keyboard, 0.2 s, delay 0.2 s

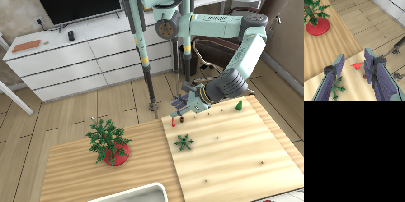R 11 573 439, -67 71 22, 32 1 95, 40. Camera 718, -11 75 65, 99 15 0

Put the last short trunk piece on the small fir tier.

> d8 f12 w6 q1
